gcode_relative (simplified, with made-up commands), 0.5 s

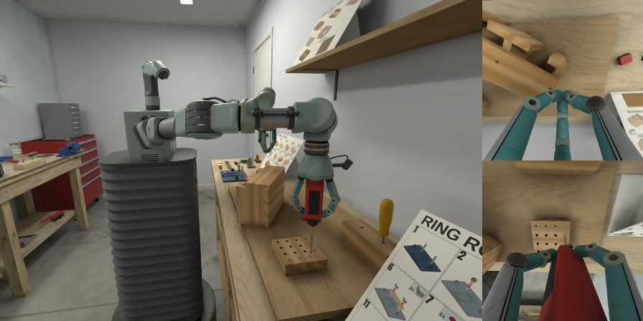R 510 -612 198, 2 0 -100, -49 -87 -1, 34, tips 0 -18 144, 26 14 144, -26 10 145. L 534 -92 264, 1 -2 -100, -47 88 -2, 0, tips 0 7 147, 7 -4 147, -6 -4 147. Base. Camera 221 -1138 462, 18 96 -22, 98 -18 -1

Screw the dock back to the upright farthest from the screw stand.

T1 G91 G1 X-0.3 Y0.7 Z-1.8 A0.0 B0.0 C0.0 S19.2
T1 M100 (middle) -1.0 0.0 2.0
T2 G91 G1 X-0.3 Y0.2 Z0.1
T2 M100 (middle) -1.3 -0.7 0.3
